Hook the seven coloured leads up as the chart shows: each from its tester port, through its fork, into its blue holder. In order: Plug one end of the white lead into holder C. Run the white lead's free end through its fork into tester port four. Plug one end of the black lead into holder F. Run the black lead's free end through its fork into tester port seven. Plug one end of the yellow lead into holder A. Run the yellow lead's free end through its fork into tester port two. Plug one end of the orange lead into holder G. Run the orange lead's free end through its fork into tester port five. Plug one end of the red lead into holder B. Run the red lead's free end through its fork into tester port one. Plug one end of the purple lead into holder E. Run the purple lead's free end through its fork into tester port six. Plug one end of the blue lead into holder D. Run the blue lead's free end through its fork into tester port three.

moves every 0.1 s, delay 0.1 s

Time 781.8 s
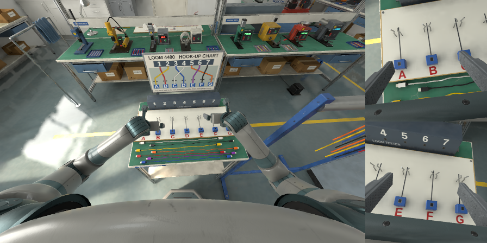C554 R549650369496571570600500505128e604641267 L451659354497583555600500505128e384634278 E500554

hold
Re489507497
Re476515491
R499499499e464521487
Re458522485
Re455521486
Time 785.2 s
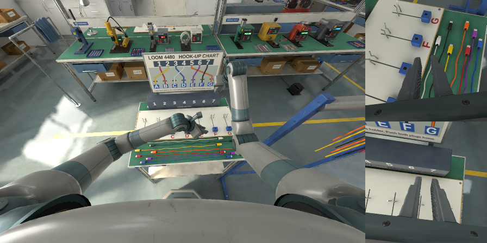C555 R556636408497587550600500505019e569628307 L540666348563574523537497407019e418630305 E500554

L556535504503523497500
L547542506502519498500
L538543507502516498500
L528536506501512498500
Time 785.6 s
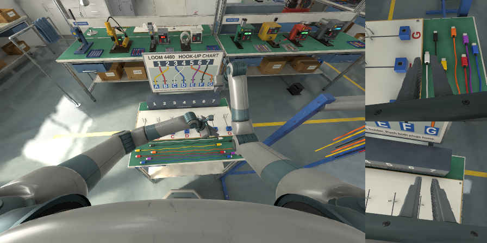C555 R556636408497587550600500505019e569628307 L556678349569572510515499401019e429627310 E500554

L519526505501508498500
L510515502501504499500
hold
hold
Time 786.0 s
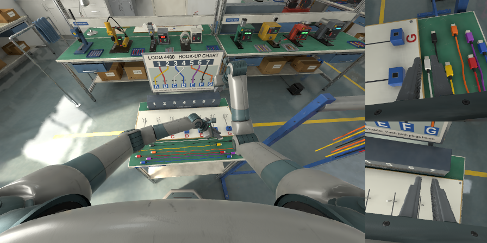C555 R556636408497587550600500505019e569628307 L563687351571570504505500400019e439626311 E500554

hold
hold
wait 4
L505504493498501500500
L511509488496501500500
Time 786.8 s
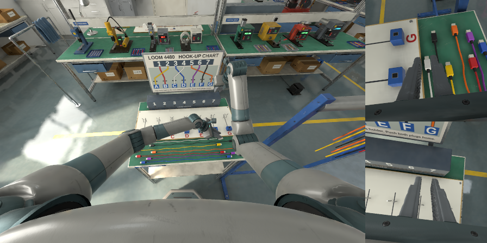C555 R556636408497587550600500505019e569628307 L563687351571570504506500400019e439626311 E500554

L513514487496501500500
L510515490497500500500
L505513494
L501509497499500500500
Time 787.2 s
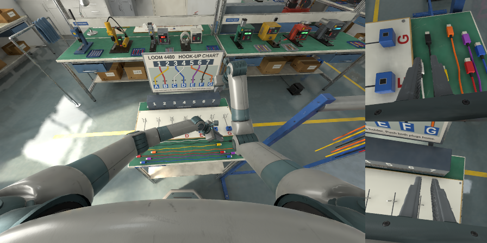C555 R556636408497587550600500505019e569628307 L567692347571571500505495400019e444628310 E500554

L500505496
L500502493
L500501490e498500500
L500501489
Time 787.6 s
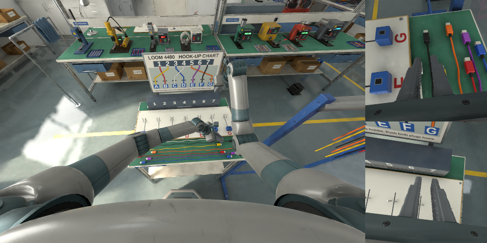C555 R556636408497587550600500505019e569628307 L567693346571570500505495400019e445628309 E500554

L499501488
L499500490
L499496492
L499492496
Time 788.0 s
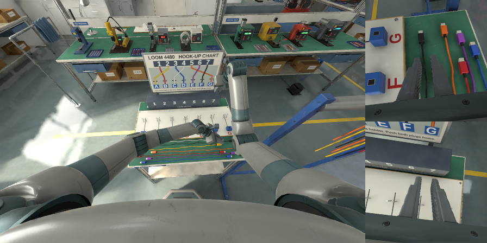C555 R556636408497587550600500505019e569628307 L567693343571571500505495400019e444629308 E500554

L495488504501500500500
L491487511503500500500
L488488515504500500500
L489489514504500500500
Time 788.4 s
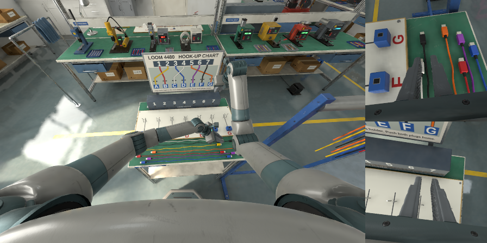C555 R556636408497587550600500505019e569628307 L565690346571571502505497400019e441628310 E500554

L493492509
hold
hold
hold
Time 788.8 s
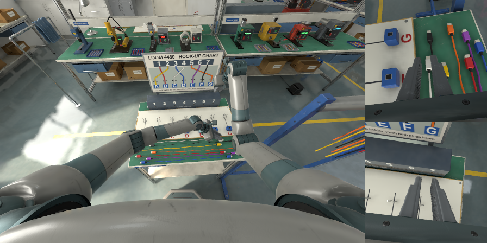C555 R556636408497587550600500505019e569628307 L564688348571571503505500400019e440627311 E500554

L500502497501504500500
L502506496501507500500
L503511497
L504514498
L504514498500501500500
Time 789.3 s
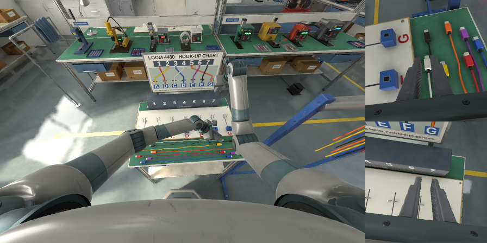C555 R556636408497587550600500505019e569628307 L564691348571571499499500400019e442626311 E500554

L504513498
hold
L500504499
L499500499
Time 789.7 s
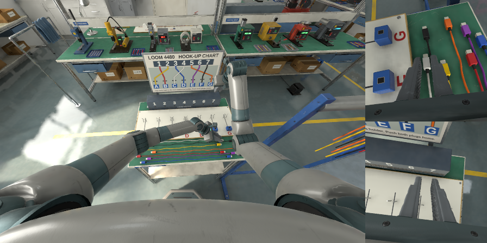C555 R556636408497587550600500505019e569628307 L566695348571571499498500400019e444627310 E500554

hold
hold
L499498499500500500481
hold
hold
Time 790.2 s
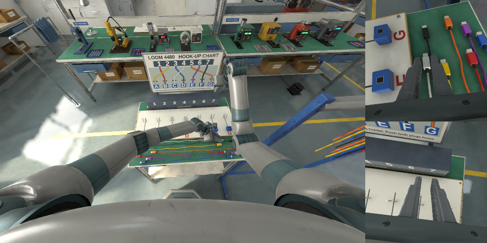C555 R556636408497587550600500505019e569628307 L566695348571571499498500400013e445627310 E500554

hold
L500493499499499500500
L500483499497497500500
L495473499493492500500
L485468498487485499500
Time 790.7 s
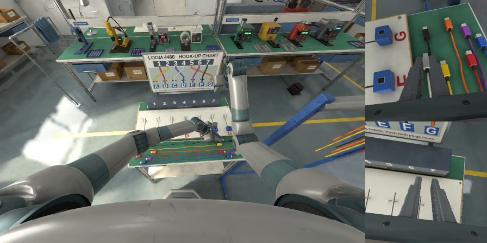C555 R556636408497587550600500505019e569628307 L566692348571571499501498400013e443626311 E500554

L475470497481480499500
L468474496476476499500
L464477497474474499500
L463479497474473499500e466506491
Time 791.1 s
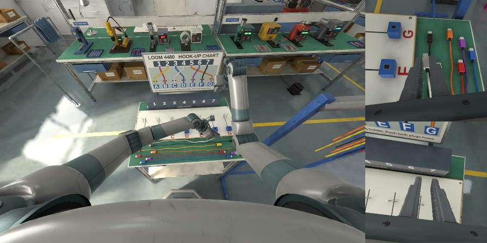C555 R556636408497587550600500505019e569628307 L558683347571570500525476406013e432628309 E500554

L463480497474473499500e466506490
L463481496474473499500e468506488
L463481497474473499500
L463481497474473499500
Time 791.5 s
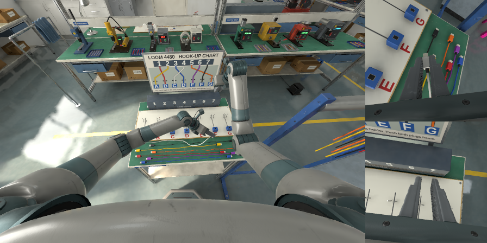C555 R556636408497587550600500505019e569628307 L545676347571570502552449431013e420630305 E500554

L463481497474473499500
L463482497474473499500
L463483499474473499500
L462484500474473498500
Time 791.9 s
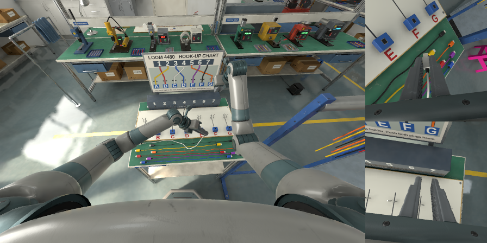C555 R556636408497587550600500505019e569628307 L532669346571571503568433470013e411633300 E500554

L461486503474473498500
L461488504474474499500
L461490507474474499500
L460492508473474499500
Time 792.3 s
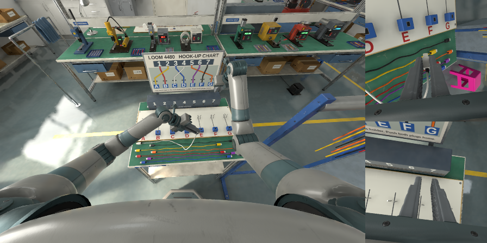C555 R557636408497587550600500505019e569628307 L519665348571571504570430514013e403633295 E500554

L459494510473473498500
L458495511473473498500
L459496512474474498500
L458497512474474498500
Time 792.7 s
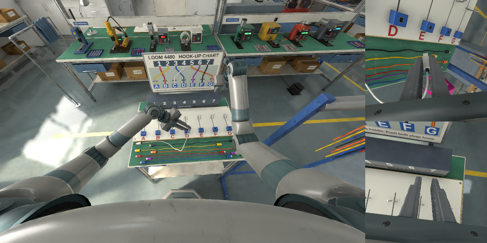C555 R557636408497587550600500505019e569628307 L505663352571571504557440557013e396633291 E500554

L459496513474474498500
L458497513473473499500
L460499513474474499500e484493496
L462504512474474499500e486494496
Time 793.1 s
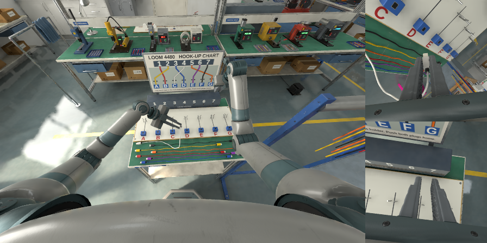C555 R557636408497587550600500505019e569628307 L492662356571570503536459584013e392632289 E500554

L468515511476476498500
L477530510478478499500
L485537508482482499500
L493535506487486500500
